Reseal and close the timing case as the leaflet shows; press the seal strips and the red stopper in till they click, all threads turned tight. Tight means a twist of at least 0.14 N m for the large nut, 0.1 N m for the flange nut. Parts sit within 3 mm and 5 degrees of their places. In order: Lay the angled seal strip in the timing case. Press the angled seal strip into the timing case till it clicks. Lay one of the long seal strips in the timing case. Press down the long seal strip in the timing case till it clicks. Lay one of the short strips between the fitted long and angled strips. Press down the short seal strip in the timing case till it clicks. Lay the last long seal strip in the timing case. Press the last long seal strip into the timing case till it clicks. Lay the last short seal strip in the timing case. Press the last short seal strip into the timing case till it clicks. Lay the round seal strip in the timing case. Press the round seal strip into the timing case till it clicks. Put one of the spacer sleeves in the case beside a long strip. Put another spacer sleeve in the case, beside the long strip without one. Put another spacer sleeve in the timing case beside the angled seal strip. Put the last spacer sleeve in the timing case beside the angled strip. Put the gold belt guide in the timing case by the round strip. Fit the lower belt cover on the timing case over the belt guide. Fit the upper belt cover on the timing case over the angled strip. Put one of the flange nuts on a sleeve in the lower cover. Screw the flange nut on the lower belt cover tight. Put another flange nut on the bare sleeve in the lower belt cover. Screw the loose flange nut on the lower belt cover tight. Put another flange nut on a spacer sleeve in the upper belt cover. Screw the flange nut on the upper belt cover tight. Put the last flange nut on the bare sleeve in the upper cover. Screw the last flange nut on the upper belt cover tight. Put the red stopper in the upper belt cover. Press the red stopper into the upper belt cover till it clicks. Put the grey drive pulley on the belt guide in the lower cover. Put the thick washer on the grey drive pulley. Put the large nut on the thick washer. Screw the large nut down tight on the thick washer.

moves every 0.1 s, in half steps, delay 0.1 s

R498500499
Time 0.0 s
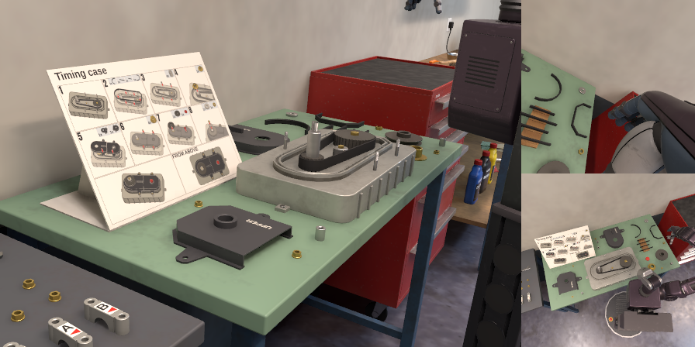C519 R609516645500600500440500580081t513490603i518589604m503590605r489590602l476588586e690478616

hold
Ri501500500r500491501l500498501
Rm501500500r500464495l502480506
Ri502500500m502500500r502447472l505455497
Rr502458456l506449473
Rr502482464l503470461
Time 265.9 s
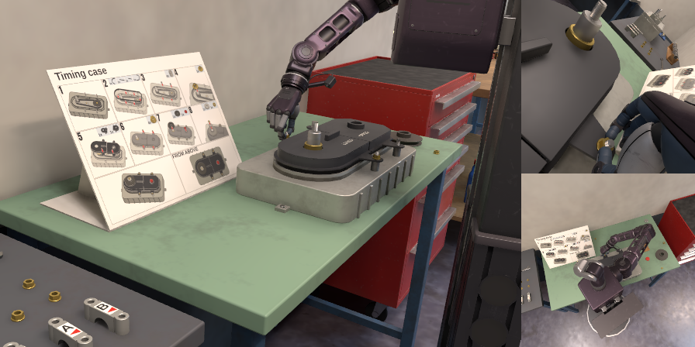C519 R522591578500600500453500412003t515529590i515552593m506537557r492534551l483533546e577505622

R501500498500530500500
R501500498500530500500m500500498r500500498l500501498
R501500498500530500500e519498503
R501500498500530500500
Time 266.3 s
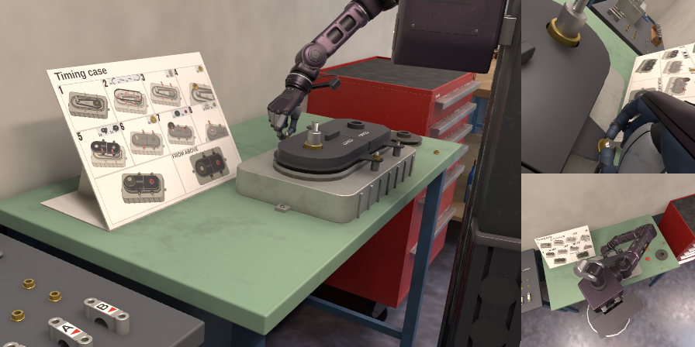C519 R522591578500600500438500422002t513530590i515552593m506537554r492534549l482534544e579504622

R500500497500532500500m500501499r500501499l500501499
R500500497501532498500
R500500497500532500500
R500500497500526500500
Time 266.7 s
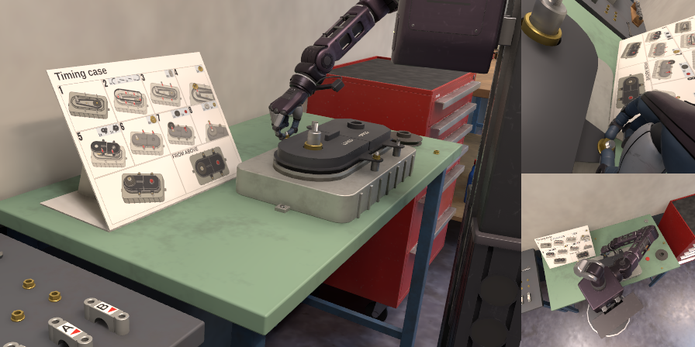C519 R523591578500600500423500436003t511529590i515552593m506538553r492535548l482535543e582505622

R500500497500496500500t508522484r499501499
hold
hold
hold
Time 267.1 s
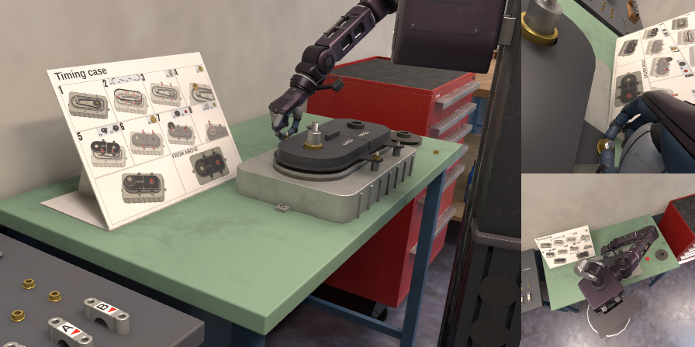C519 R522591578500600500423500436003t512529590i516551592m506538553r491535547l482535543e583506622

hold
Rt506518488i504481487
R501502496t502507497i501493497
Rt500499500i500501500
R500496497t500497500i500504500
R493480502500504500500t500495500i499506500
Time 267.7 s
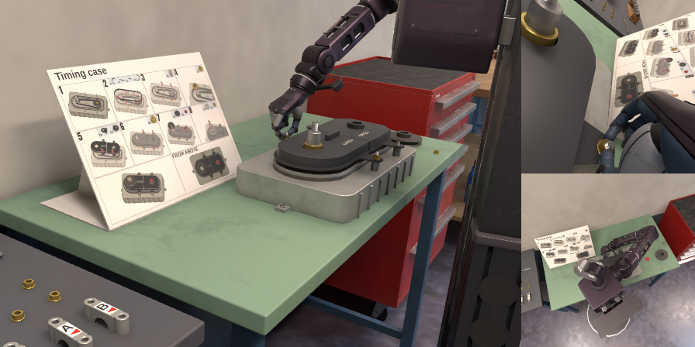C519 R522591578500600500423500436004t511528590i515551592m506538553r491535547l482535543e583506622

R480462509500510500500t502492501i499507500m500499504r500500503l500500502
R448474525500520500500t502495500i499504499m500499506r500499503l500499503
R418500539500530500500t502498500m500499506r500499506l501498505
R398526548500536500500m500500505l500499503
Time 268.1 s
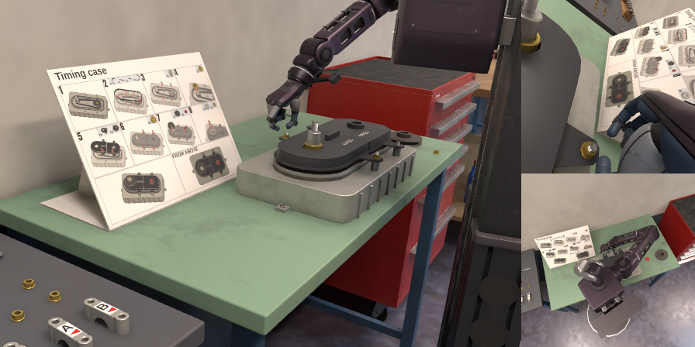C519 R519586580500600500419500441014t513521591i514558592m506537557r491535549l482534545e583504622

R394536549502538501500i500499500r500499504l500500503
R394540549502540501500r500500502l500500501
R398544550502540501500m500500501r500500502l501499502
R399546549502540501500t501500500l500500501
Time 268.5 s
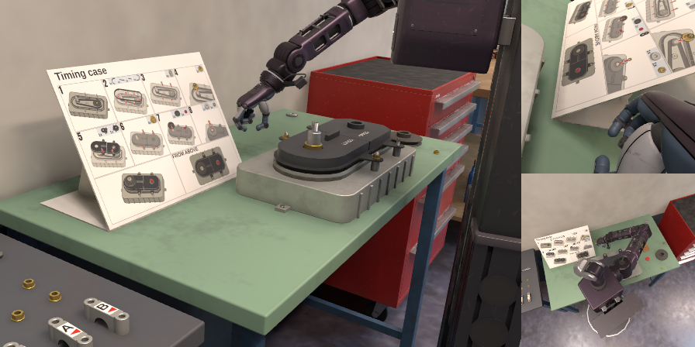C519 R499592589500600500408500461013t514521590i514557591m506536561r491534554l482533548e570510620

R399548549502540501500l500500501
R402548549502538501500e419540456
R410546545502536501500e422538450
R428540536502530501500e433534452
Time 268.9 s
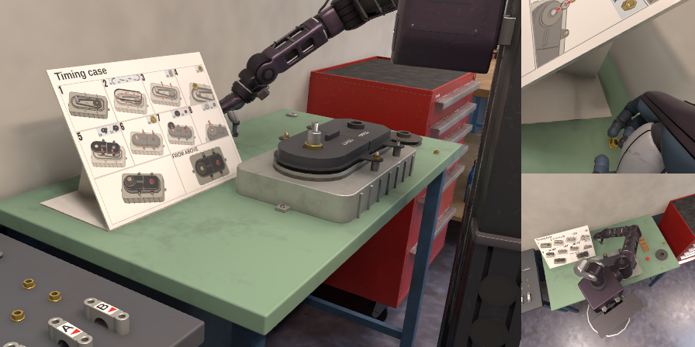C519 R481601598501600499401501486013t514521590i514557591m506536562r491534556l482533550e556518613

R450532523503522500500
R474518512
hold
R499502502502502501500
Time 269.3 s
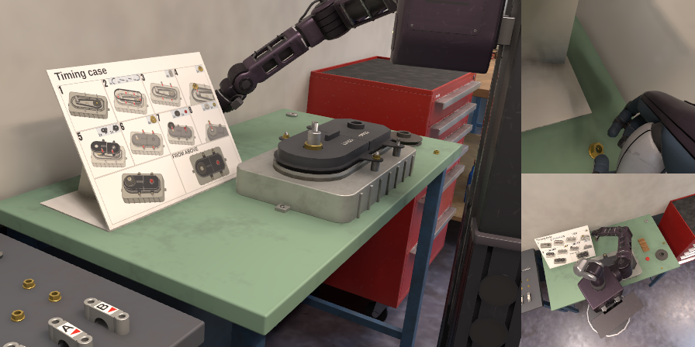C519 R470607603501600500400501501013t514521590i514557591m506536562r491534556l482533550e546523606

R501500498
hold
hold
hold
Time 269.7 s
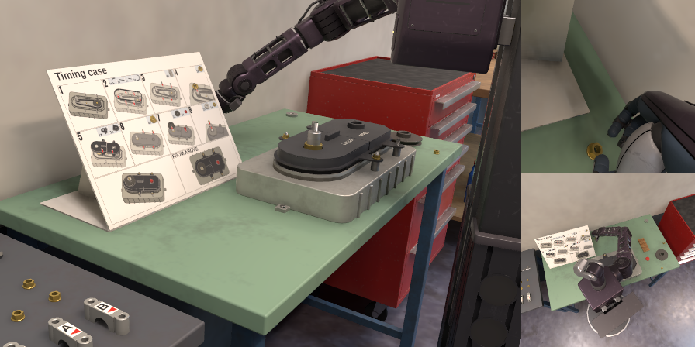C519 R470608604500600500400500502013t514521590i514557591m506536562r491534556l482533550e546523605

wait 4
R503510497502498501500
R501522498
R503528497499498502500
R500520497499498502500
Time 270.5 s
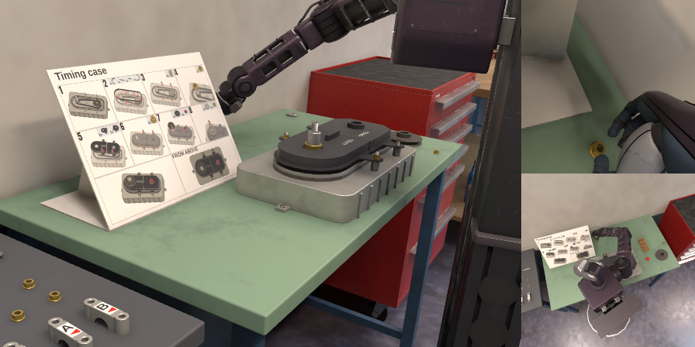C519 R470610604500600501400500501013t514521590i514557591m506536562r491534556l482533550e546524604

hold
R500502497
hold
hold
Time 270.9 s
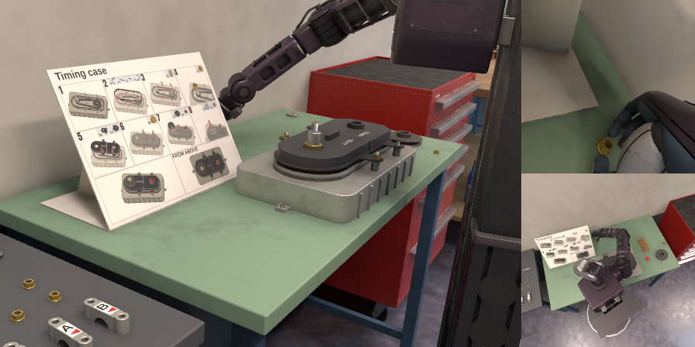C519 R470612604499600500400499500013t514521590i514557591m506536562r491534556l482533550e545526603

hold
R501500498t500505500i500495500
hold
R503500497i501495500
Rt500502500i501495500
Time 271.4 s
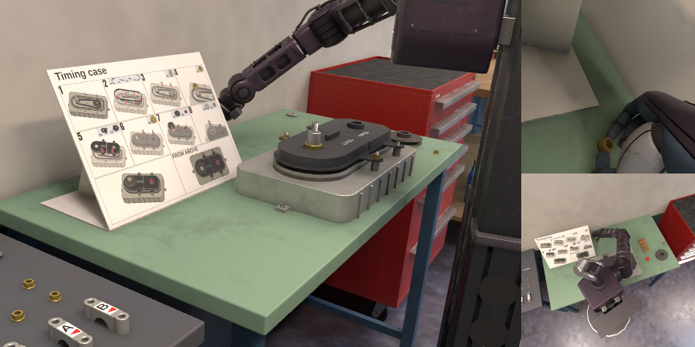C519 R470613604499600500400499500007t514525591i515553591m506536562r491534556l482533550e544526602

Ri501495500
Rt500497500i500497500
Rt500501499i500498499
Rt500504498i500497498m500500498r500500498l501500498
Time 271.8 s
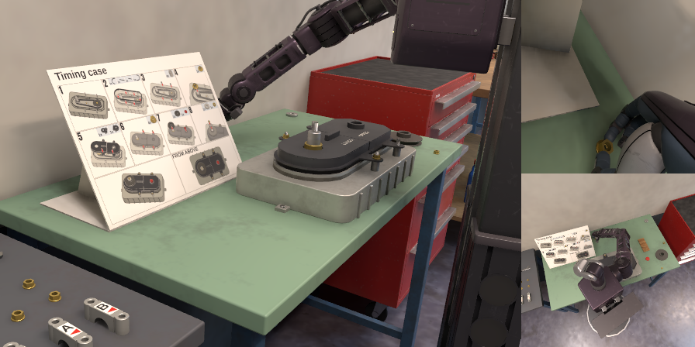C519 R470613604499600500400499500006t514524591i515549592m506536562r491534556l482533550e544526602

Rt501507497i501496497m500500497
Rr500500497
Rt501508497i501493497m500500497l501500498
R508490496500496500500r500500498
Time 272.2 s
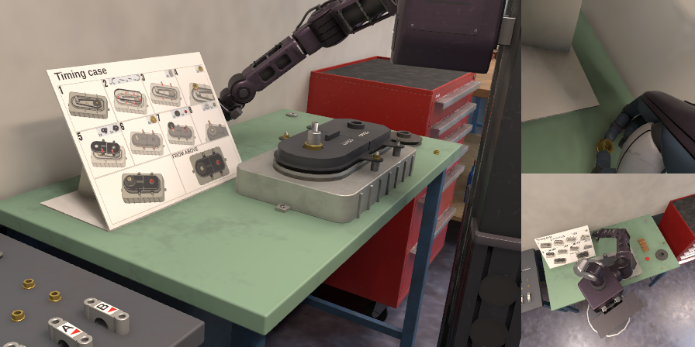C519 R470613604499600500400499500005t515525590i515550592m506536559r492534553l482533548e545526602

R523474498500490500500m500500497r500500498l500500498
R544458500500482500500r500500498l500500498
R570450501500472500500
R588450500500462500500m500500498r500500498l500501498
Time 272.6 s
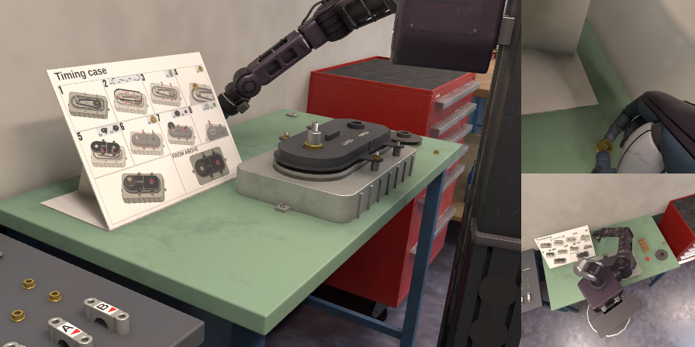C519 R475608604499600500400499492005t515526591i515550592m506536556r492534551l482533545e548523607

R598452501500458500500
R599454499500458500500
R599454499500458500500m500501498r500501498l500501499
R599456499500458500500
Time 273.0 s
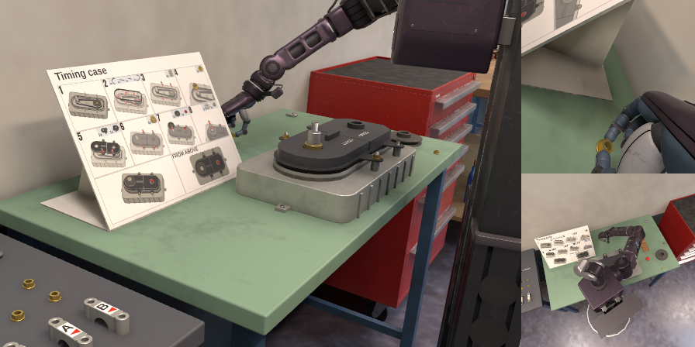C519 R492599605499600500405499467005t515526591i515549592m506537554r492534549l482534544e564516617

R599456499498458499500
R599458499498460499500
R598460501498460499500
R600462502500458500500i502492496r500501499
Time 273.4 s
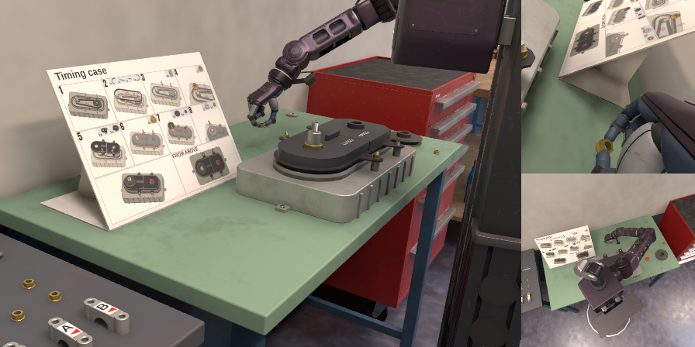C519 R511592606499600500417499444006t515526591i515549592m506537553r492535548l482535543e581511621

R600464502500458500500
R600468502498460499500
R597472503498462499500
R584482499498466499500
